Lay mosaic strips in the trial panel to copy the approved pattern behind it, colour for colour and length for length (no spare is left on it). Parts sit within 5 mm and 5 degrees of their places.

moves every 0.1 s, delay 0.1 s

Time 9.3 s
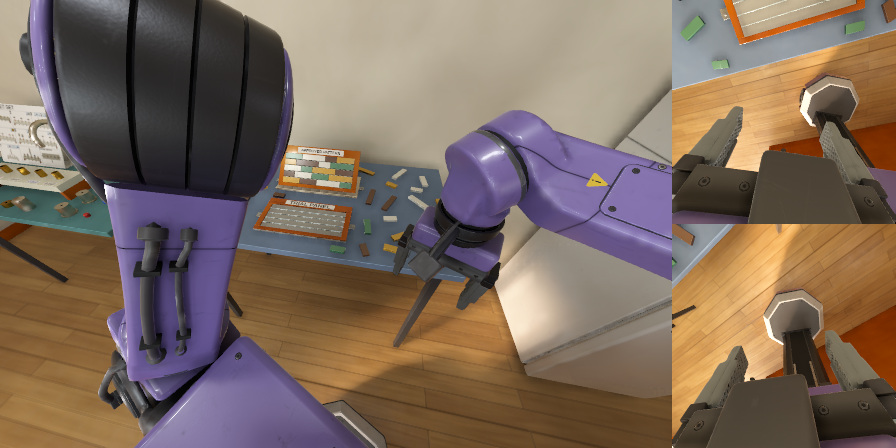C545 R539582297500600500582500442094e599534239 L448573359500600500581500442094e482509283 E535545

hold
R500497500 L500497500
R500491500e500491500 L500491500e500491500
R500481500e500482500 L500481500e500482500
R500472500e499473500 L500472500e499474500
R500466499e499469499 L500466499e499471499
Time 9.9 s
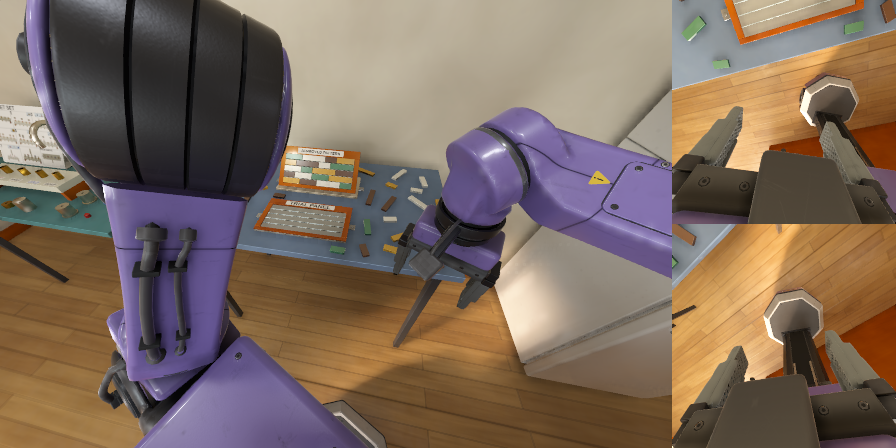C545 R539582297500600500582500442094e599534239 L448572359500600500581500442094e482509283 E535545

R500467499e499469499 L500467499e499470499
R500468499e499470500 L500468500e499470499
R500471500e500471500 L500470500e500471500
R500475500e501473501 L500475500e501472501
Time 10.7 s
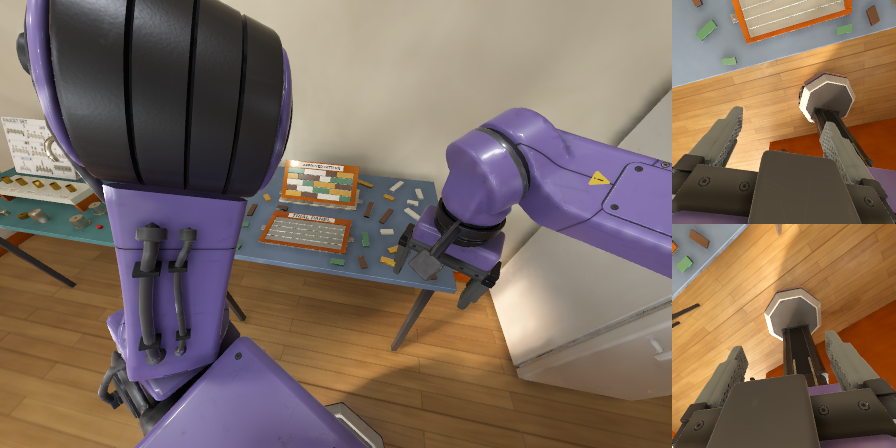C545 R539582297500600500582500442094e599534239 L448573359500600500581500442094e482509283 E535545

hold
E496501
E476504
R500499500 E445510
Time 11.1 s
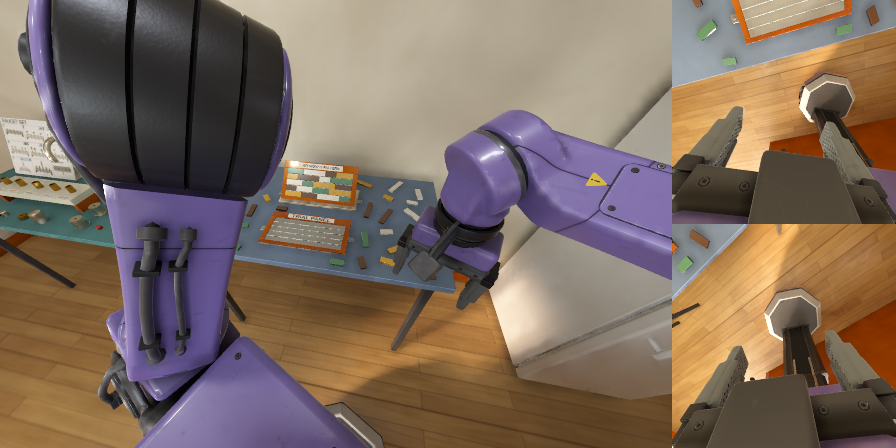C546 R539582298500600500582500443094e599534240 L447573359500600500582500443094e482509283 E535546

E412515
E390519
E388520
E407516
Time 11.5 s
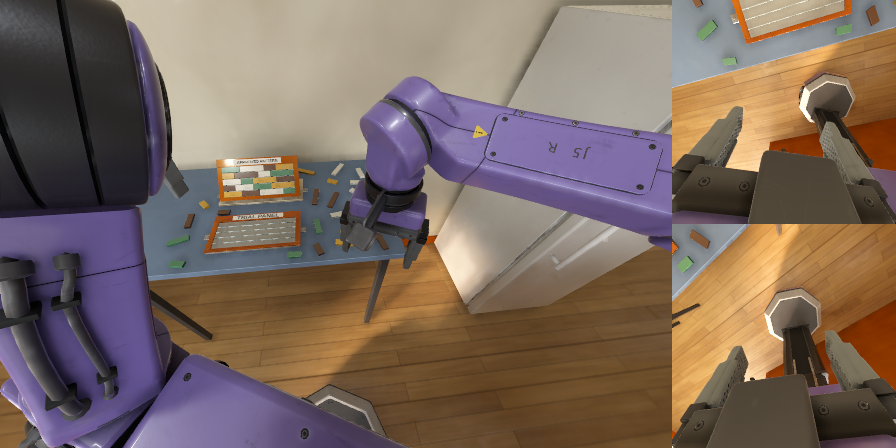C549 R514581307500600500596500473094e590533272 L407572334500600500596500473094e465508274 E515549

E441511
hold
hold
hold
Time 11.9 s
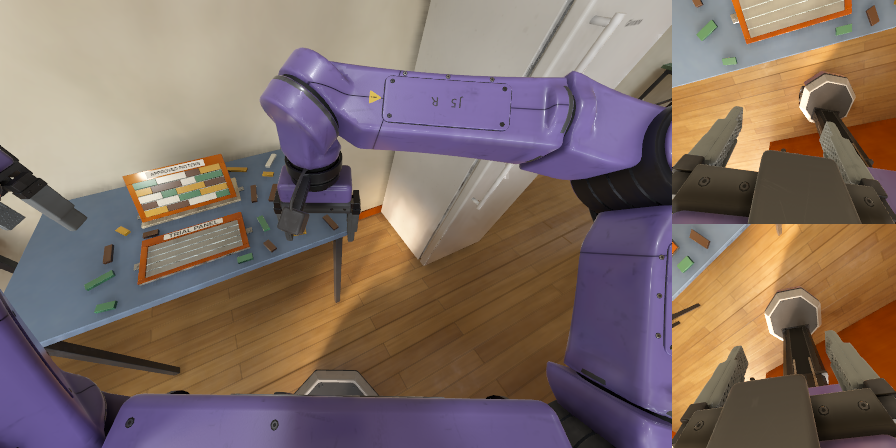C552 R494580309500600500600500499094e577532295 L384571307500600500600500499094e455507264 E500552

hold
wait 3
Le495495492
Le490491485
Le488490483
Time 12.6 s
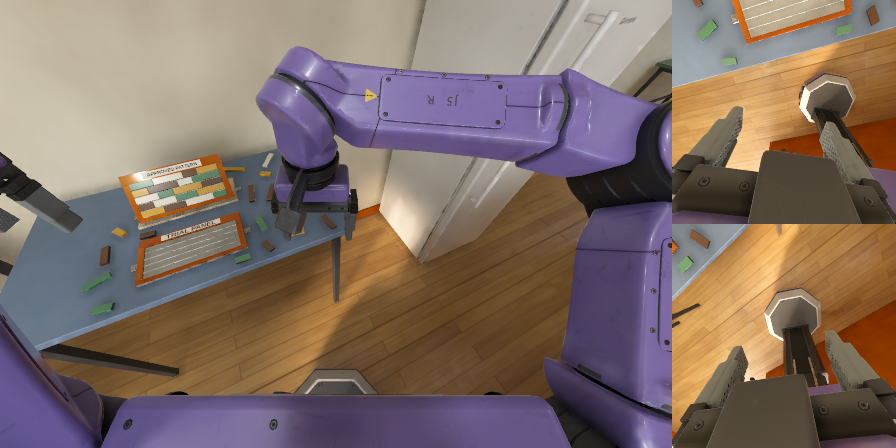C552 R494580308500600500600500500094e576532295 L383571306500600500600500499094e455507264 E500552

hold
hold
hold
hold
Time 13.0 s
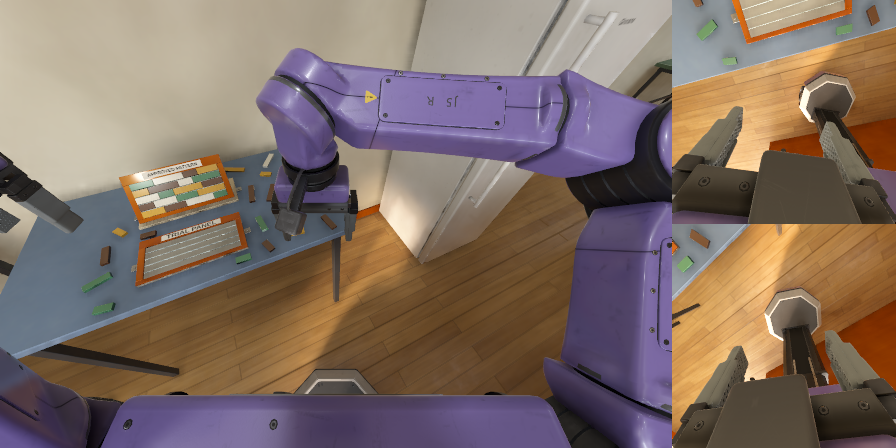C552 R494580309500600500600500500094e577532295 L383571306500600500600500499094e452505260 E500552

hold
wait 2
B500500501
B500500507
B500500517
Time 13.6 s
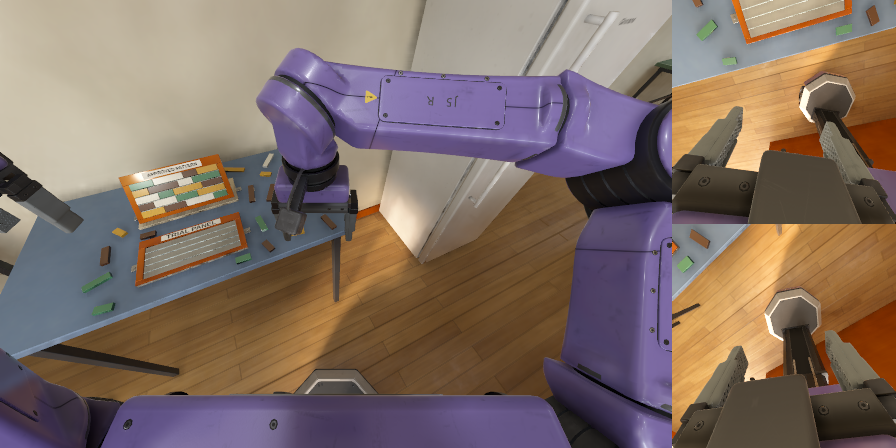C552 R494580308500600500600500500094e577532295 L383571306500600500600500499094e452505260 E500552

B500500529
R498500499 L498500499 B500500540
L498500498 B500500551
L498500498 B500500560
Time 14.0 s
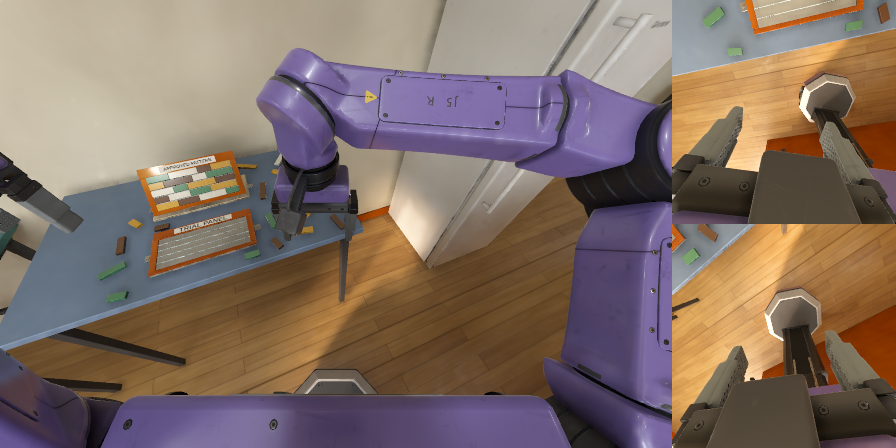C552 R494580308500600500600500500094e576532295 L383571306500600500600500499094e452505259 E500552

B500500567
B500500573
B500500578
L500500499 B500500582
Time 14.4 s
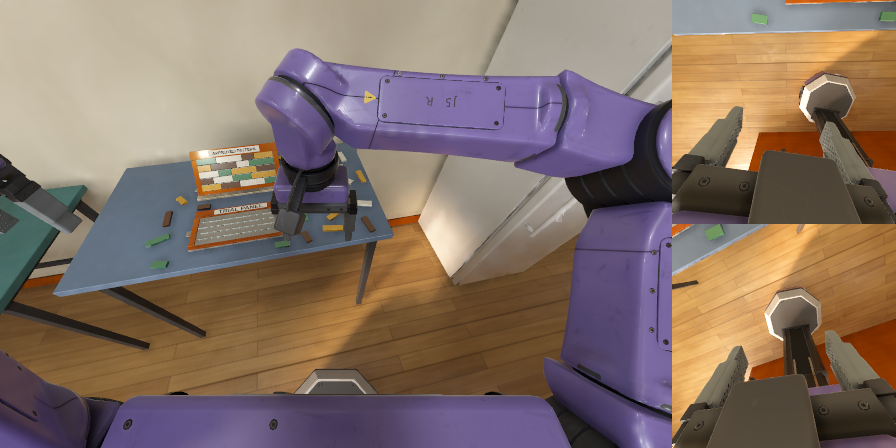C552 R494580308500600500600500500094e576532295 L383571306500600500600500499094e452505259 E500552

B500500585
R499499499 B500500586
B500500585
L500499499 B500500582
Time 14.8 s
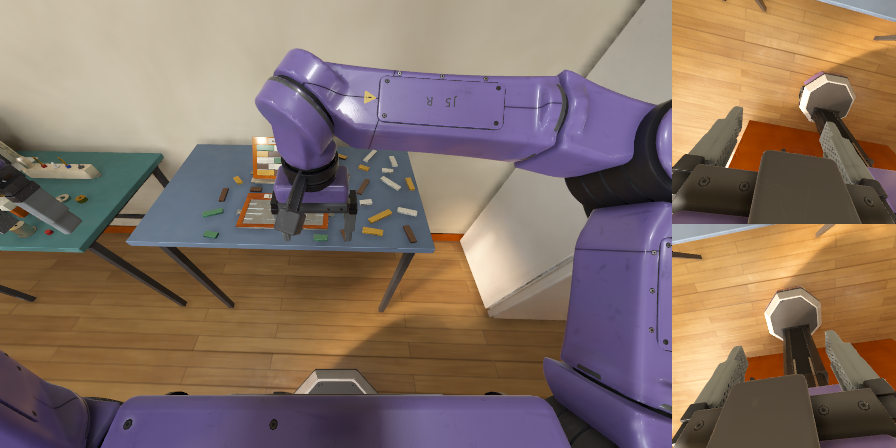C552 R494580308500600500600500500094e576532295 L383571306500600500600500499094e452505259 E500552

B500500578
R501500500 B500500572
B500500566
L501500500 B500500558
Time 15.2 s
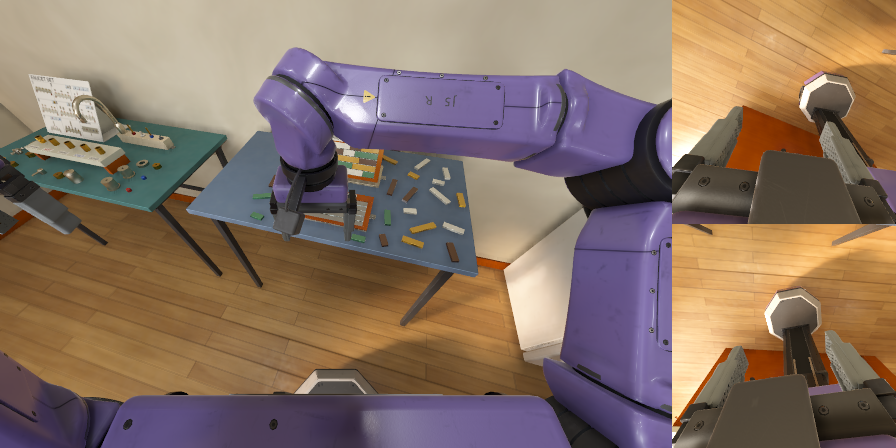C552 R493580308500600500600500500094e576532295 L383571306500600500600500499094e452505259 E500552

B500500548
L501500501 B500500538
B500500527
R502500500 L502499501 B500500516
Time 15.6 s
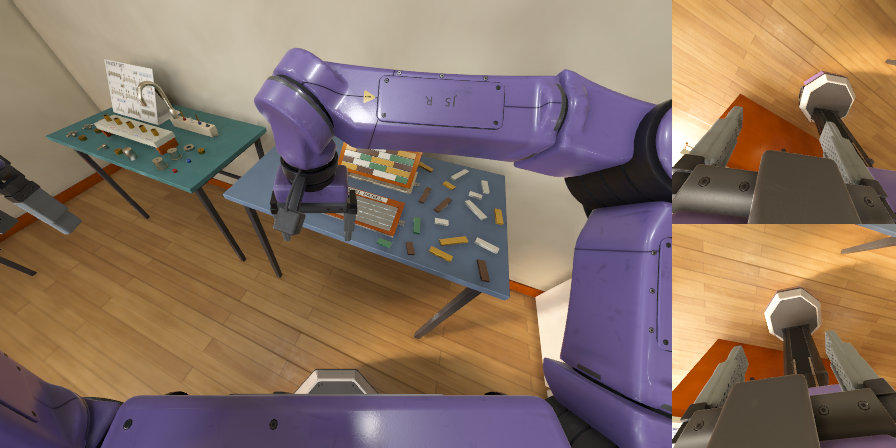C552 R494580308500600500600500500094e576532295 L383571306500600500600500499094e452505259 E500552

L502499502 B502500507
B510500508
B523500516
L500501503 B538501527
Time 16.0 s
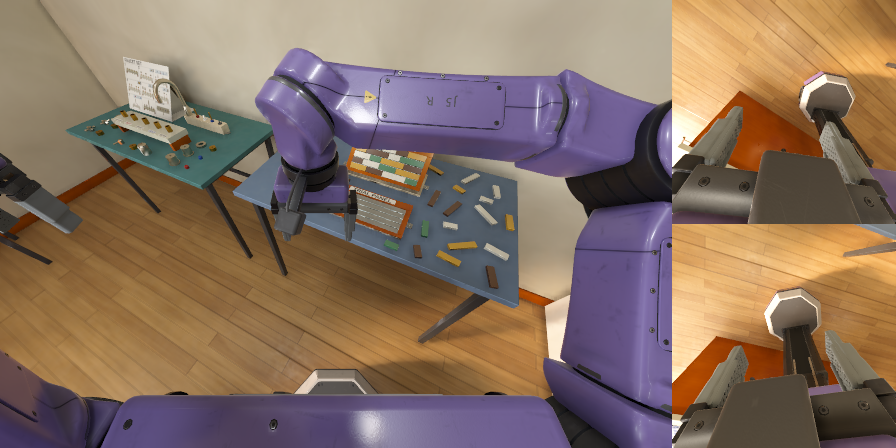C552 R494580309500600500600500500094e576532296 L383571306500600500600500499094e452505260 E500552

B550502535
B559502541
L498502503 B564502544
B566503547
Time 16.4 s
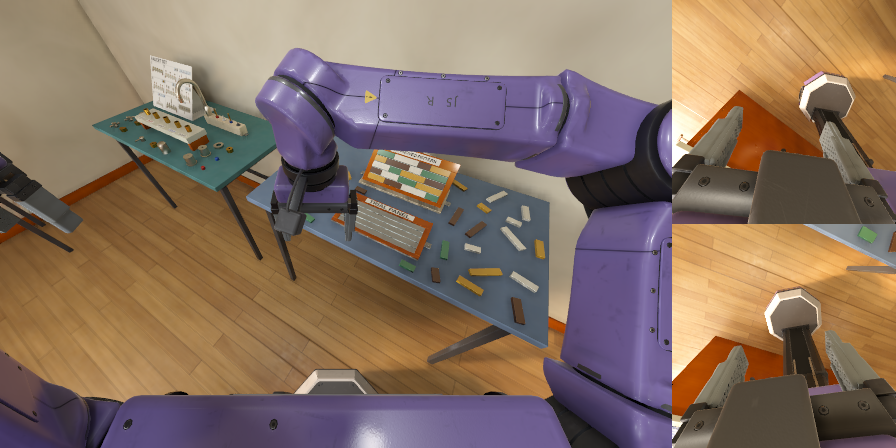C552 R494580308500600500600500500094e576532295 L383571306500600500600500499094e452505260 E500552

B565503547
B560503542
B552502535
B541501529
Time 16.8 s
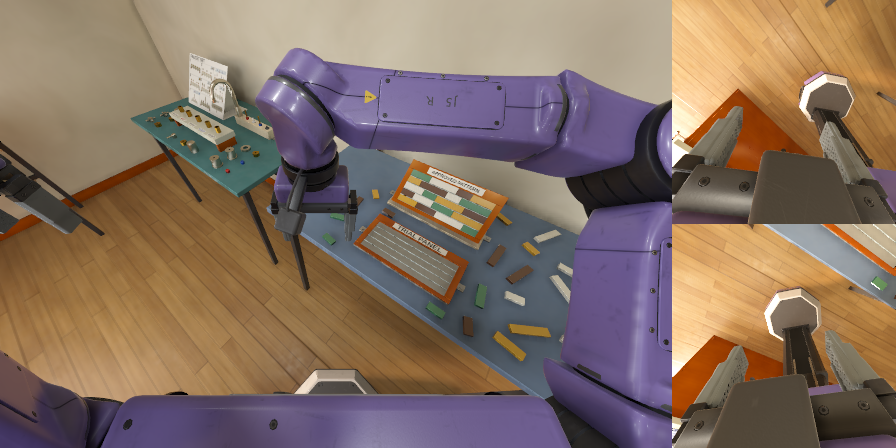C552 R494580308500600500600500500094e576532295 L383571306500600500600500499094e452505259 E500552

B529501519
L501498496 B514500510
B505500498
L501498496 B504500485
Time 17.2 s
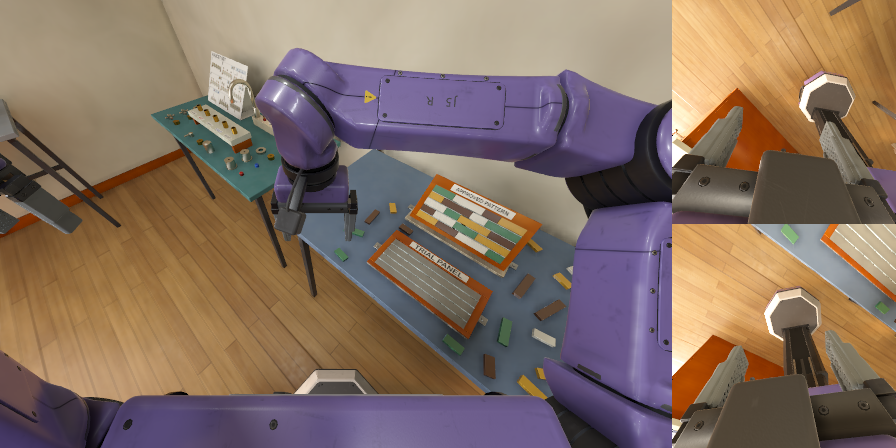C552 R494581308500600499600500500094e577532294 L383571306500600499600500499094e452505258 E500552

B510500473
R502501503 L502500504 B515500461
B520499449
L502501506 B524499438
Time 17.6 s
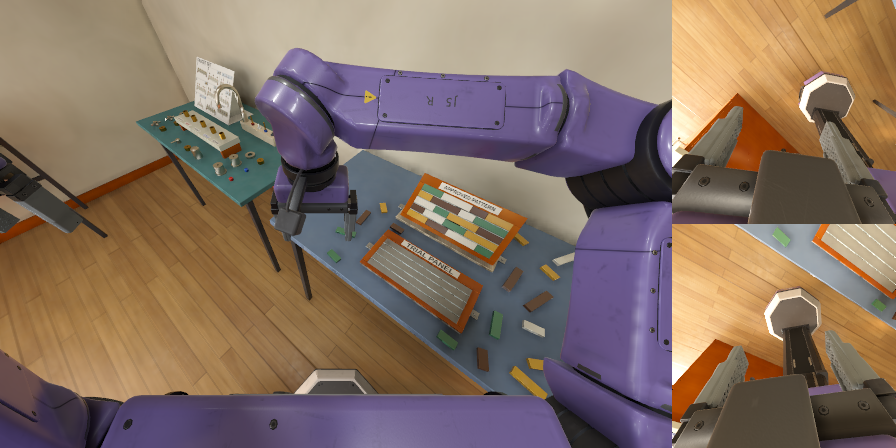C551 R494580309500600500600500500094e577532297 L383571307500600501600500499094e452505261 E500552

B527499431
L503499499 B530498425
R502499498 L502499499 B531498419
B533498415
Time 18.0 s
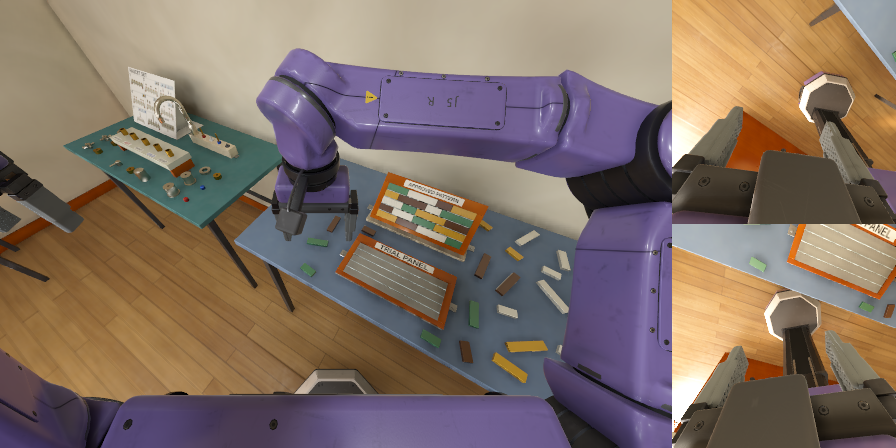C552 R494580308500600500600500500094e577532295 L384571307500600500600500499094e452505260 E500552

B533498416
B533497415
B531498418
B529498424
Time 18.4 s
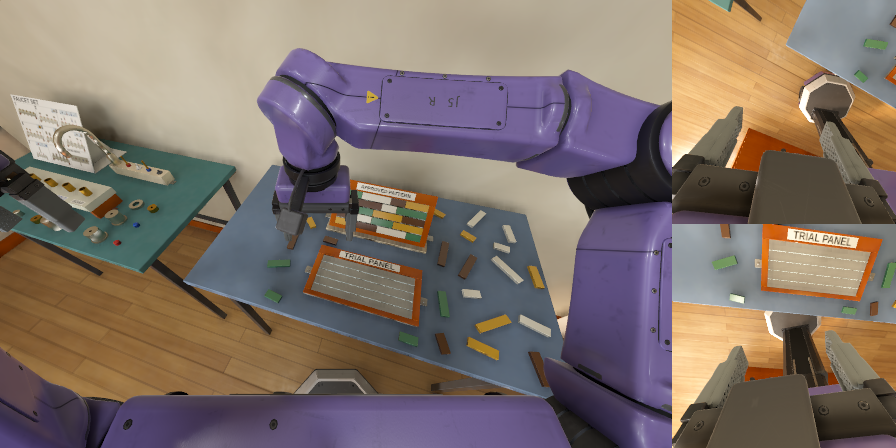C552 R494581308500600500600500500094e577532295 L384571307500600500600500499094e453505259 E500552

B526498433
B523498440
B519499451
L499500498 B515499463
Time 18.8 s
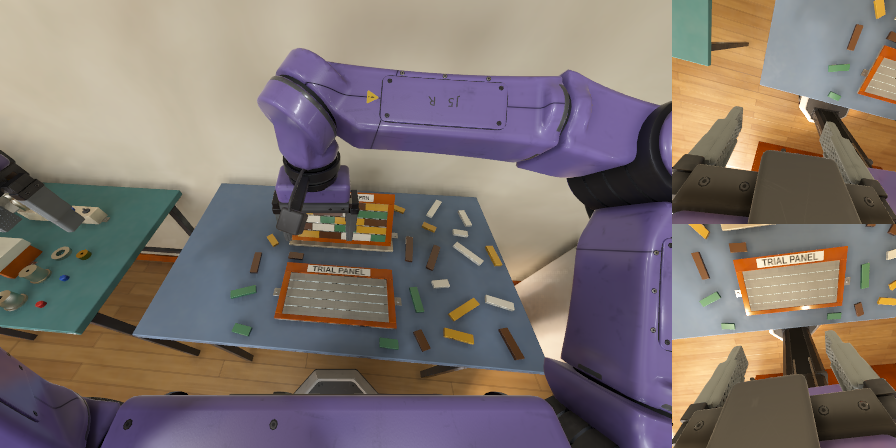C552 R494580308500600500600500500094e577532295 L384571307500600500600500499094e452505259 E500552

B510499475
R499499498 B506499488
R498499498 L498499496
hold
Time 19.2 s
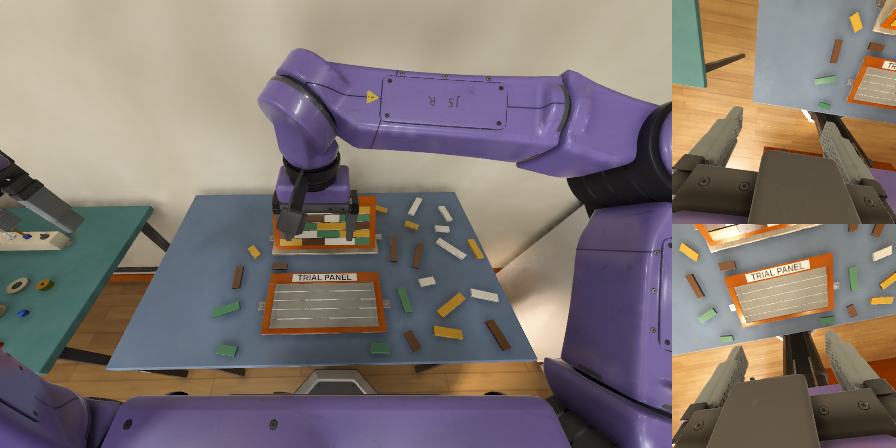C552 R494580308500600500600500500094e576532295 L383571306500600500600500499094e452505259 E500552

hold
hold
hold
B500500500
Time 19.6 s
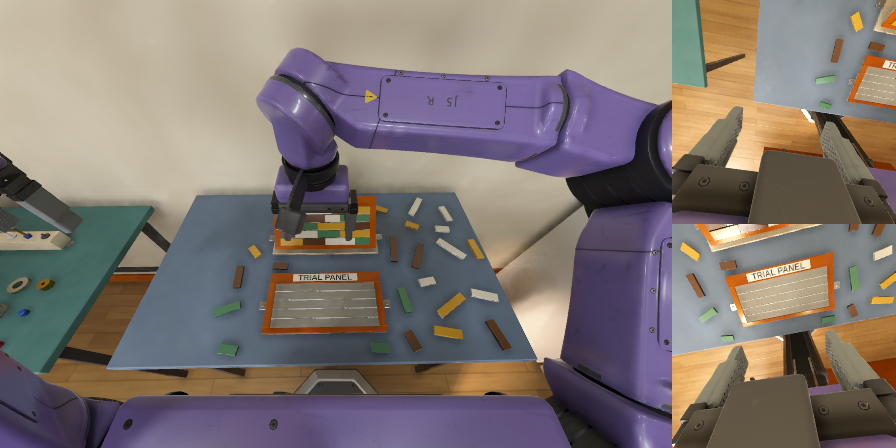C552 R494580309500600500600500500094e577532295 L383571306500600500600500499094e452505260 E500552

R500500501
R498501504502500501500
R496502511504500502500
R493504520506501504500
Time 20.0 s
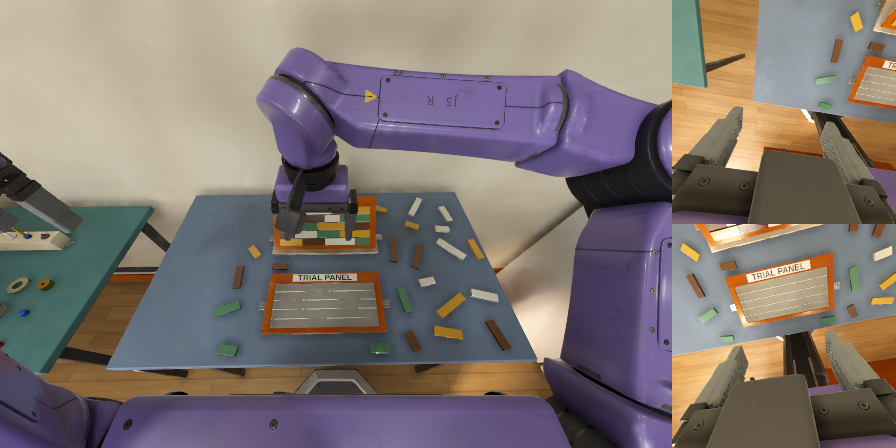C552 R494580309500600500600500500094e576532295 L383571306500600500600500499094e452505259 E500552

R491505529509501506500
R488507539512501509500e501504502
R485507547516501510500e502504502
R483506556519501512500e502504502
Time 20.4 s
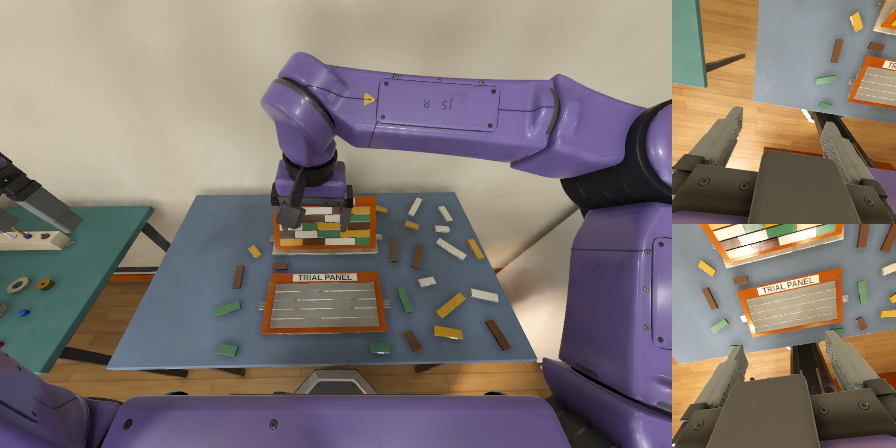C552 R491582316495600508600506499094e576533296 L383571306500600500600500499094e452505259 E500552

R481503563522500514500e502506504
R480501569524499515500e503508505
R480498575527498516500e504510505
R480496577529496517500e504511505
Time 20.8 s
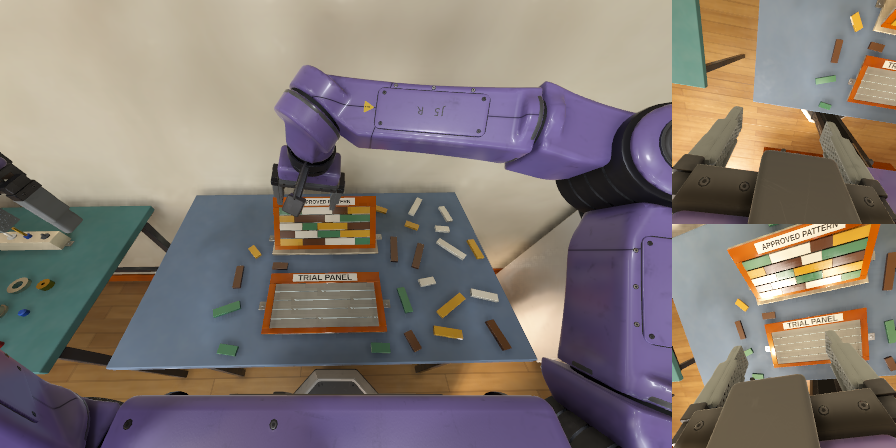C552 R486583334482594529598519501094e577535297 L383571306500600500600500499094e452505259 E500552

R480492578530494517500e504511505
R481488575531492517500e505512506
R481485570532489517500e505513506
R482484564533486516500e506514506
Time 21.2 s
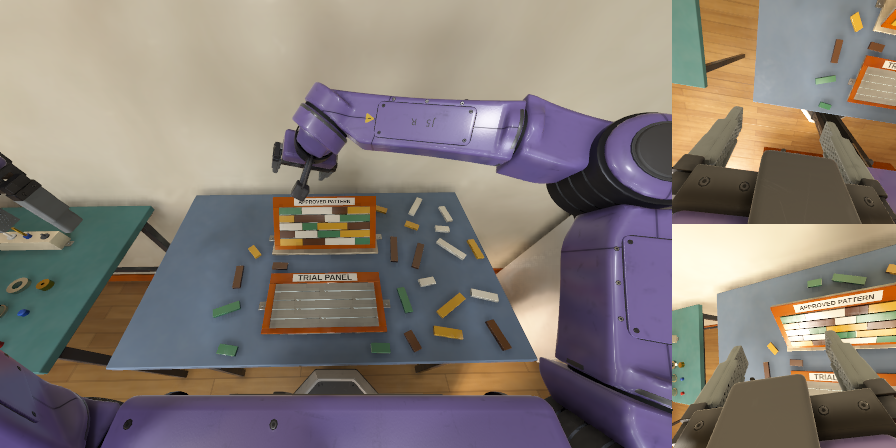C552 R479582358465577553593533514094e577538299 L383571306500600500600500499094e452505259 E500552

R482483555533482515500e505513505
R481481546532479514500e503512505
R480479535531476512500e500511505
R480482524529473510500e498510505
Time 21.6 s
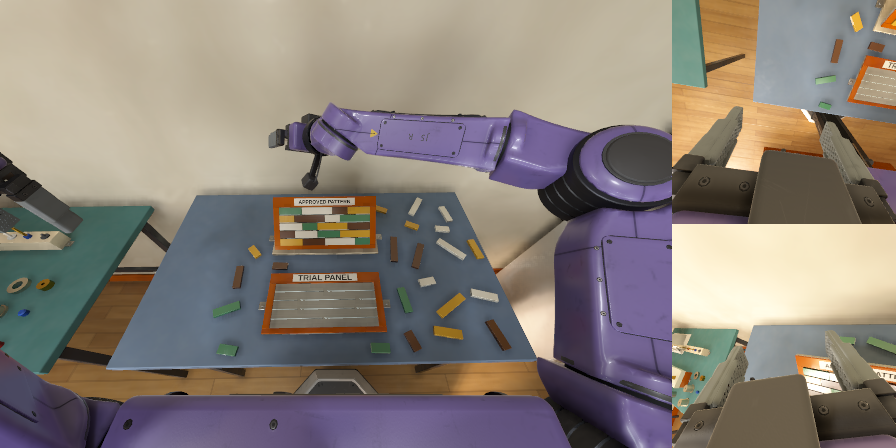C552 R474577376444549567583538541094e578542301 L383571306500600500600500499094e452505259 E500552

R481490511527470506500e497510505
R484500499524467501500
R487509490520464496500
R491515484516464491500e490505504
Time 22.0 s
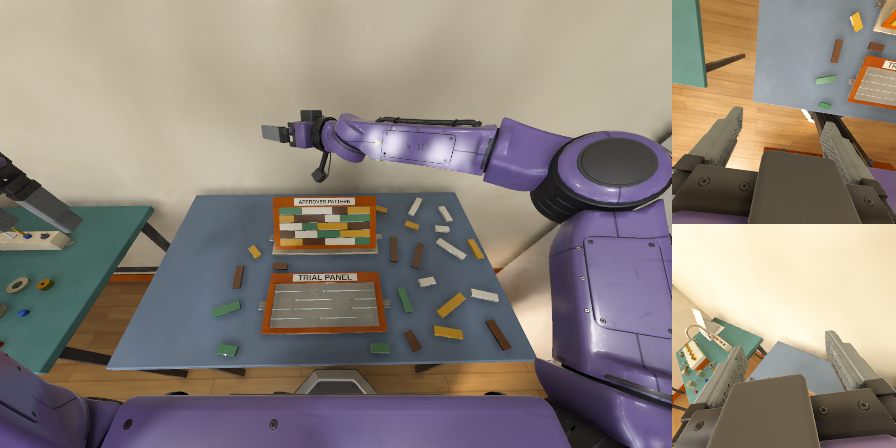C552 R468572382422524558563527573094e577545302 L383571306500600500600500499094e452505259 E500552

R496522481512464485500e485502504
R505530480508466479500e484500503
R516540481504469472500e483498502
R529546484501473467500e484498501
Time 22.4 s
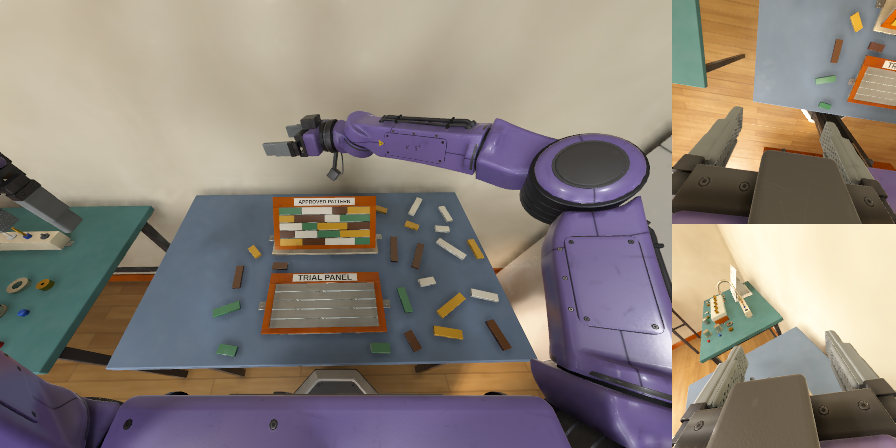C552 R465578377409528529533508594094e574546303 L383571306500600500600500499094e452505259 E500552

R541549488499477462500e483497500
R553549494498482459500e483498500
R562546499498486457500e483497500
R569539503498491457500e485497500
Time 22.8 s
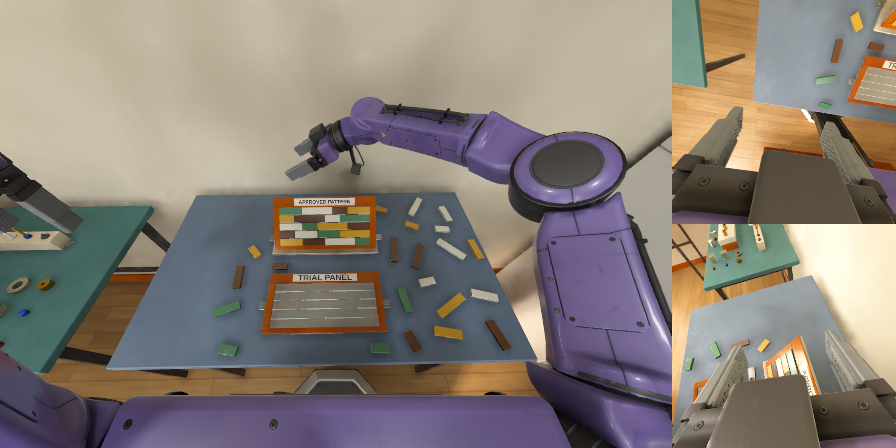C552 R476592373420560506508500600094e569545303 L383571306500600500600500499094e452505259 E500552

R572530506498495458500e486497500
R573521509498498460500e487498499
R571513510499500462500e487499500
R567506510499502466500e488499500
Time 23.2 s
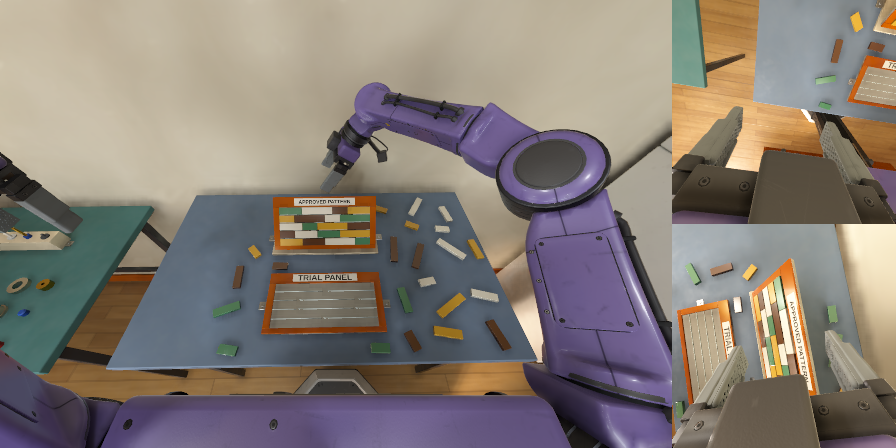C552 R497603375453588499500501600094e565545303 L383571306500600500600500499094e452505259 E500552

R559501509500503470500e490499499
R551497508501504474500e491498500
R541495507501503479500e493500500
R531495505501502484500
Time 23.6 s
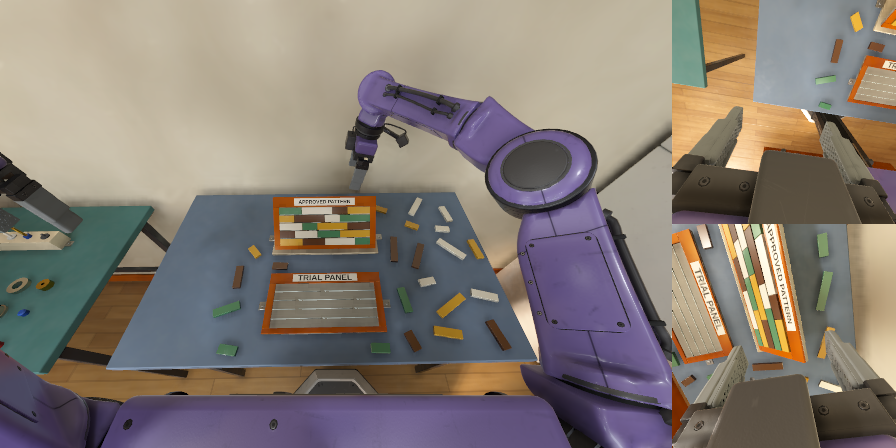C552 R516605378485599499503501600094e562544303 L383571306500600500600500499094e452505259 E500552

R520496503500502490500
R511498501500501494500
hold
hold
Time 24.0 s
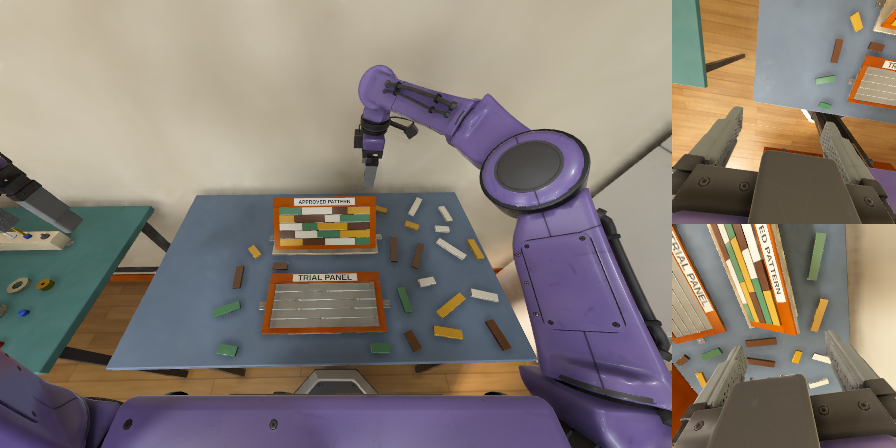C552 R524604379499600500506500600094e561544303 L383571306500600500600500499094e452505259 E500552

hold
hold
L501503499499500500500
L502513497495501499500e496500502
L505528494490501498500e490500505
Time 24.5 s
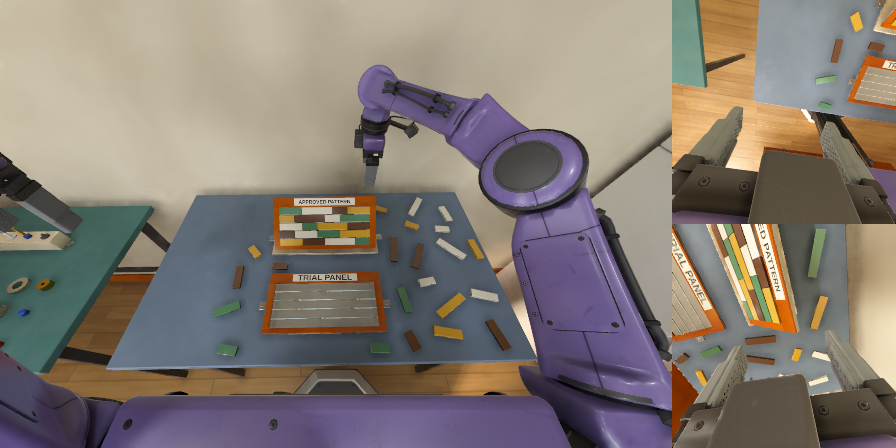C552 R525603379500600500506500600094e560544303 L383571306500600500600500499094e452505259 E500552

L510545490484503497500e483500508
L515560485478506497500e477501512
L521572480473510498500e471503515
L527580475470515499500e465505517
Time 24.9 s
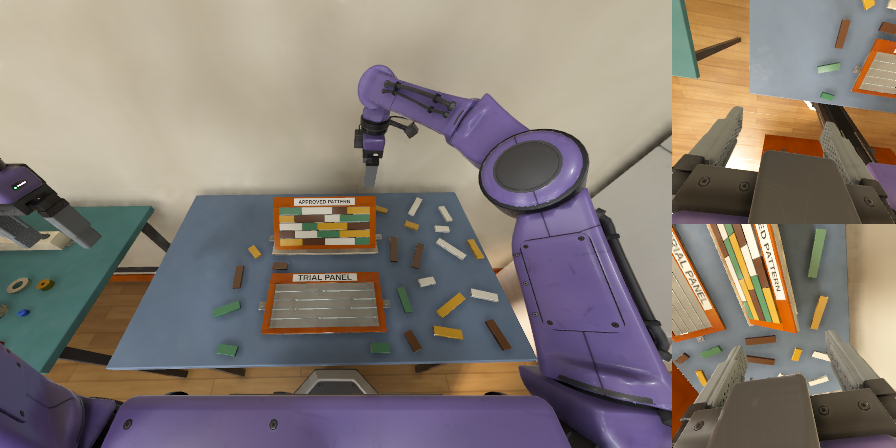C552 R525603379500600500506500600094e560544303 L386582304502599486600497497094e448505262 E500552

L534583472471521499500e460507518
L540582472473528500500e457510519
L546578475479534499500e454513518
L552572481486540498500e452516517
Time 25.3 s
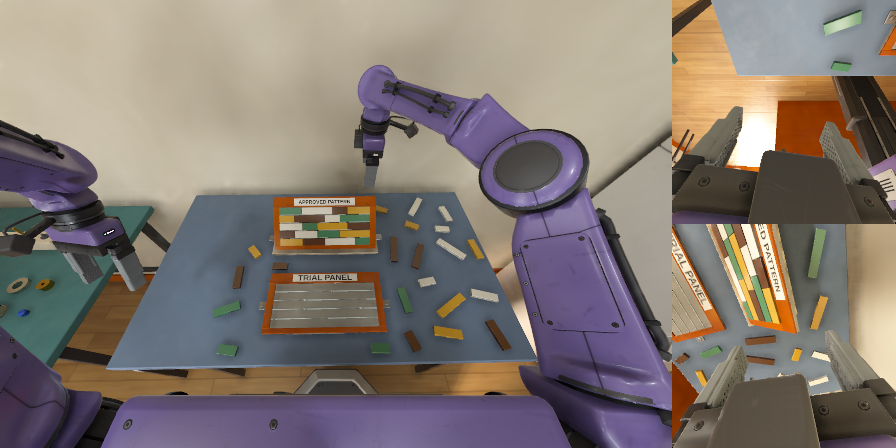C552 R525604379500600500506500600094e560544303 L395607296497590456598493480094e437507267 E500552

L560565489495543495500e452518514
L568557497503545491500e452519512
L576547505511544487500e453521509
L582535511517541483500e455521506
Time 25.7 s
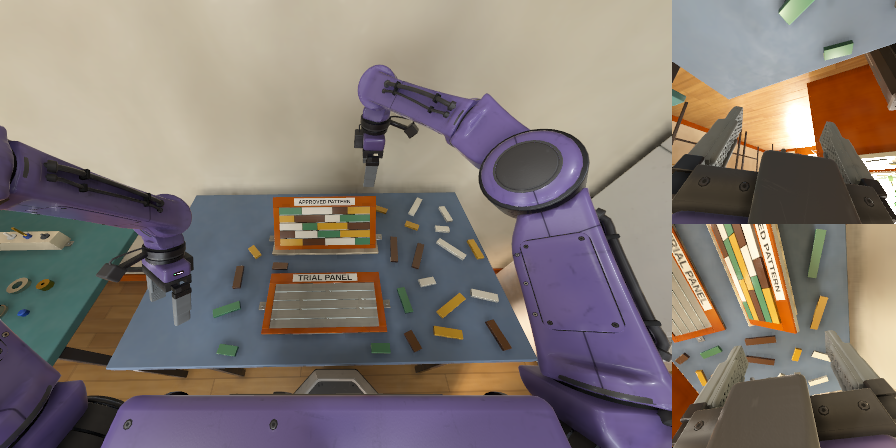C552 R525603379500600500506500600094e560544303 L412629291479584450580485442094e422512273 E500552

L585523514521537479500e458521503
L584511515523532477500e462520501
L578501514522526477500e467518499
L568494511520521479500e472516497
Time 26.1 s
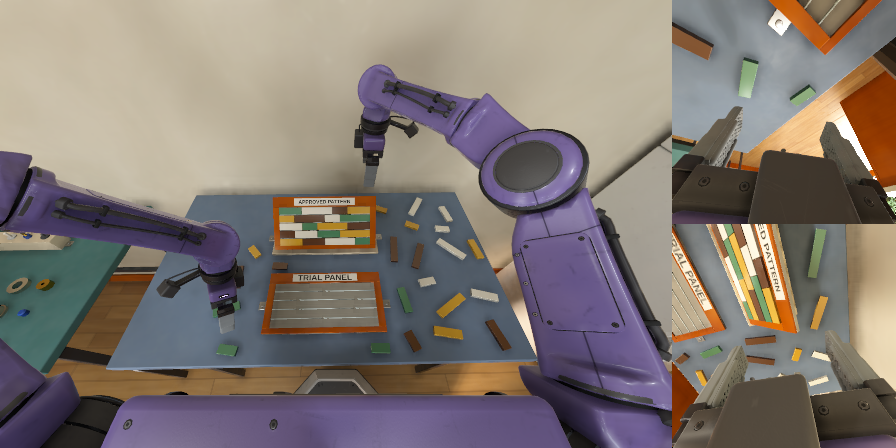C552 R525603379500600500506500600094e560544303 L437638294480595476546488412094e410519275 E500552

L555491509516516483500e478514497
L539492506512511487500e484511498
L523494503
hold
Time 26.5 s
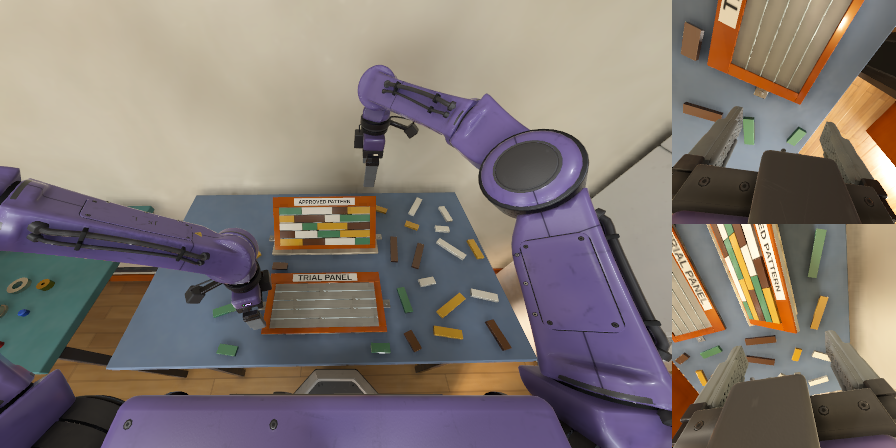C552 R525603379500600500506500600094e560544303 L456636297496600497525498403094e403523275 E500552

hold
hold
hold
R505510494500498500460 L507505499500501500460
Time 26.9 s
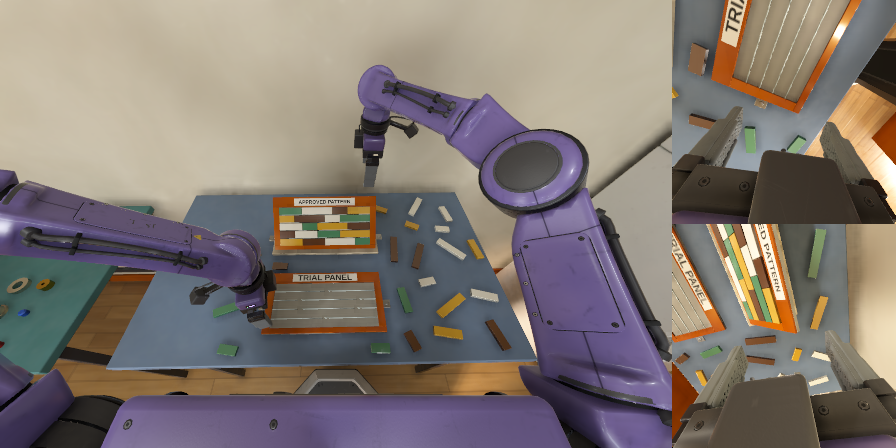C552 R525604379500600500506500600094e560544303 L458636297500600500523500403094e402523274 E500552

R512520486500496500460 L516509496500502500460
R522529474500494500460 L529513493500503500460
R532533463500491500478 L539513490500504500475e540500529
R539533455500489501500 L546512487500504500500
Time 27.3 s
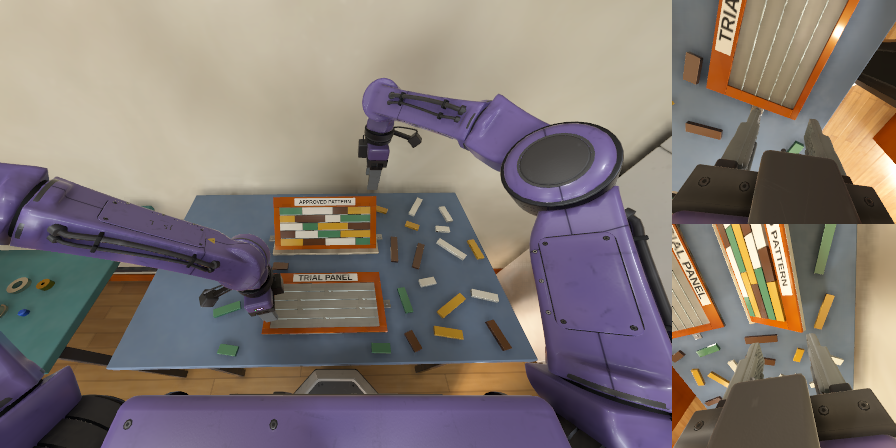C552 R529609375501600500502500600040e566542302 L464638296500600500522500402041e407523278 E500552

R541532450500488501500 L548512486500505499500
R541530447500487501500e557487475 L548511485500505499500
R541530446499487500500e555492474 L548512485500505499500
R541530446499487500500e552497474 L549511486500505499500
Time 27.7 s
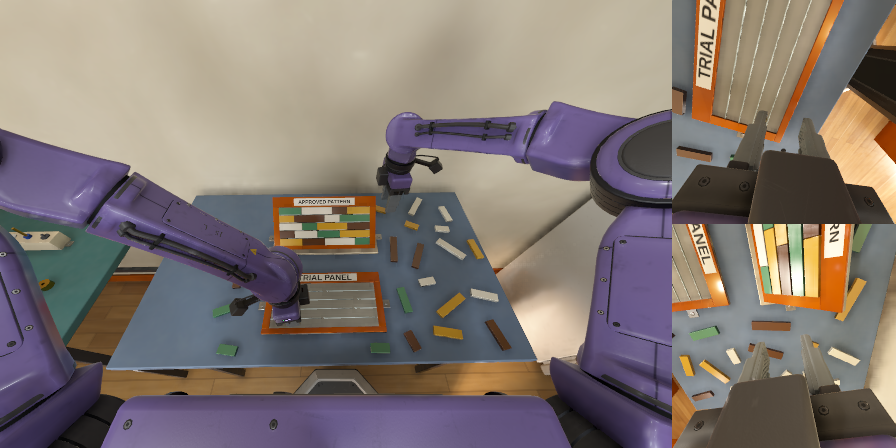C552 R541619360500600501489499599039e582535295 L478642292499600500516500401040e421523287 E500552

R542531447499488500500e549500473 L549511486500505500500
R542531447499488500500e547503471 L549511486500505500500
R542530448499488500500e546506469 L549511486500505499500
R541529448500487500500e546510467 L549511486500505499500
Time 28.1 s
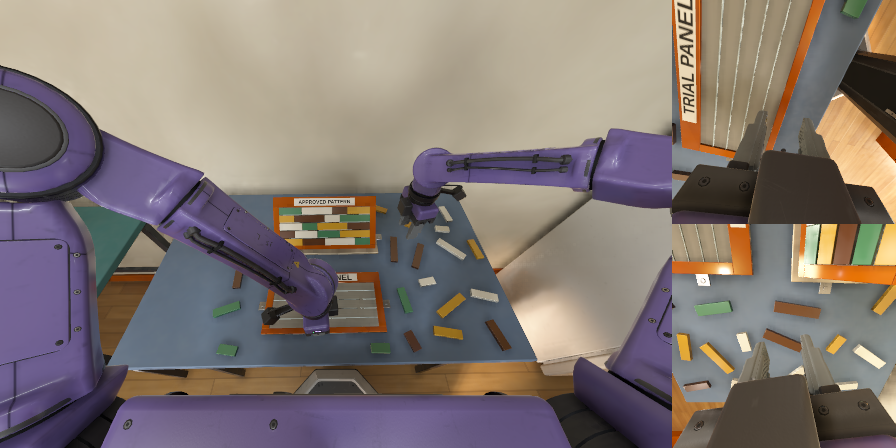C552 R554629344500600500476500597039e598534287 L493646288499600500511500401040e438525292 E500552

R541529448500487500500e545513465 L548511486500505499500
R541530447500487499500e544516463 L548511486500505499500
R542530448499488499500e543520460 L548511486500505500500
R542531448499488499500 L549511487500505499500
